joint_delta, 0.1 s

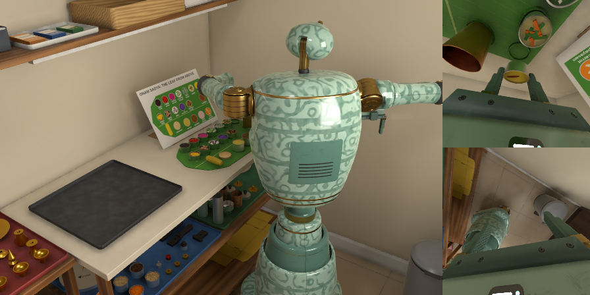R joints 36 87 -44 128 107 -95 69, 339 -389 92, 0 0 -100, 0 -100 0, 110. L joints 93 22 -105 48 117 -53 4, 714 186 82, 39 -26 -88, 55 83 0, 49. Torso joints 304. Base. Camera -1391 404 994, 88 -6 -47, -8 -100 -3

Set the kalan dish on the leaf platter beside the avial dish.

R500500500500500499500500 L488497503490496507491490
